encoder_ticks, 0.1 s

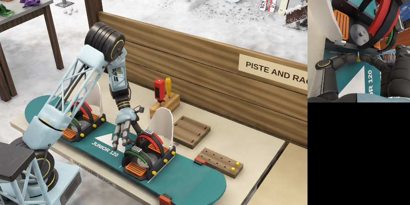R joints 28 48 28 112 -51 81 -138, 497 -197 88, -59 -50 -63, -80 29 52, 7, tips 0 -17 158, 30 109 169, 0 13 161, -30 109 169. Torso joints 545. Base. Camera -652 -810 1239, 75 33 -58, 36 -93 -6
2362,2589,2365,3327,1473,2970,483,7,0,-17,158,30,109,169,0,13,161,-30,109,169,545,0,0,2048

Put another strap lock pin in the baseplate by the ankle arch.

2363,2588,2364,3328,1471,2969,482,0,0,-14,156,30,110,169,0,8,158,-30,110,168,545,0,0,2048
